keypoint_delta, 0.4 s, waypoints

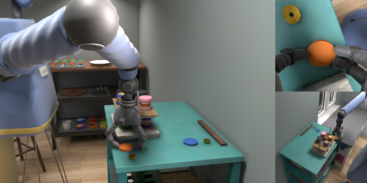R -45 523 1015, -5 100 2, -95 -5 32, 49, tips 0 -37 161, 15 34 160, -15 34 161. Base. Camera 530, 0 27 96, 100 0 0

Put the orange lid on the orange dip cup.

R500466501484499506512500497t500513496i500488496m500488496 B500500500
